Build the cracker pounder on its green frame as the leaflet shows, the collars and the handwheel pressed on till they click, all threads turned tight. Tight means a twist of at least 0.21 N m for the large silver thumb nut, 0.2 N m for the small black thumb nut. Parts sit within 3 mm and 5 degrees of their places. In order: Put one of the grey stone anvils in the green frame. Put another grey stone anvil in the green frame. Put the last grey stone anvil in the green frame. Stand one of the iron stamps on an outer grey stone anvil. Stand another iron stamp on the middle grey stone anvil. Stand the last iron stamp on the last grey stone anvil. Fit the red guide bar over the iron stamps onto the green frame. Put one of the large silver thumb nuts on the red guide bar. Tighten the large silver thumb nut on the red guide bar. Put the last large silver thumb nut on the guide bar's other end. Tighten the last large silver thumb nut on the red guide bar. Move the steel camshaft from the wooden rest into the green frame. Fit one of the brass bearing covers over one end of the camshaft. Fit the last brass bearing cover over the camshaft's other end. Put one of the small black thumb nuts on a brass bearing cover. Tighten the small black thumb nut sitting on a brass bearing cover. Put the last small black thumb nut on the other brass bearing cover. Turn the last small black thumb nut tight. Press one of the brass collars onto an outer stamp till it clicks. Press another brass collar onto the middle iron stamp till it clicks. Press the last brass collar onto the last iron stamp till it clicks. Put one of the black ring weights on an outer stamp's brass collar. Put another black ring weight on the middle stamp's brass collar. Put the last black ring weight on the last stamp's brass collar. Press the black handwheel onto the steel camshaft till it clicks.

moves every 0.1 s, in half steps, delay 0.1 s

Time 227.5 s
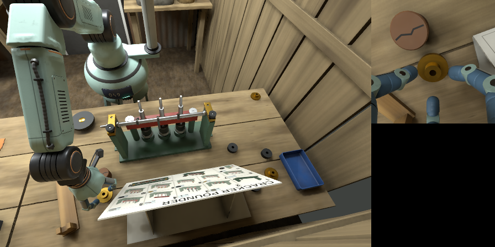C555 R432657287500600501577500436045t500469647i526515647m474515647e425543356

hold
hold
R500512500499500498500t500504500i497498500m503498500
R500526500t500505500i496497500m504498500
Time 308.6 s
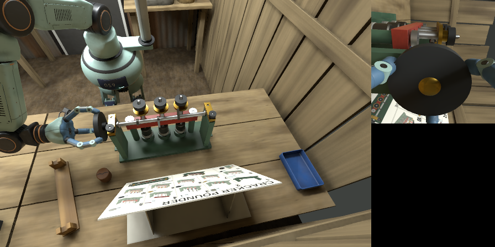C555 R432623331598500519508410458087t500445646i543525646m456524646e388553369

hold
Rt500522498i473484494m527485494
R514502502t500507500i490494499m510495499
R512502501t500499500i501500500m499500500
Rt500497500i502501500m498501500
Rt500495500i503502500m496502500
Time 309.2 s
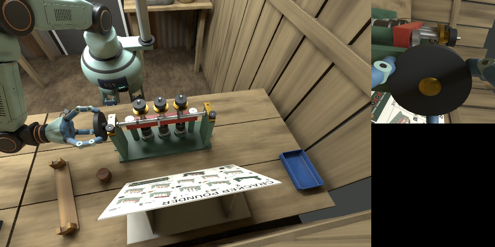C555 R432623331598500519508408461091t500443646i545526646m455525646e388553368

R500500500t500486500i514508500m486509500
R481498498499500503500t500491500i515509500m488508500
R467492496498500510500t500497500i509505500m493505500
R458472496495500522500i501500500
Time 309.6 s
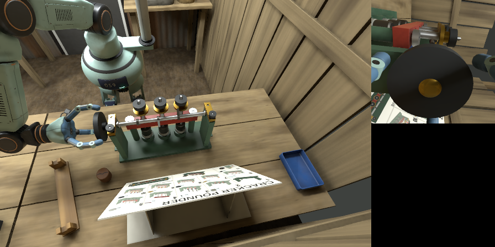C555 R431623331598502519510408461118t500432646i558534646m443532647e387552369

R453450500493500537500
R463430507491500546500
R477418511491500551500
R484416512490500549500
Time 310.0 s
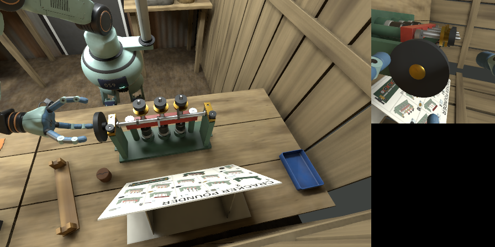C555 R423614330595526518531411465117t500434646i558533646m443533647e387538378

R485422510491500542500
R486440509494498529500
R491460504497498517500
R496478502
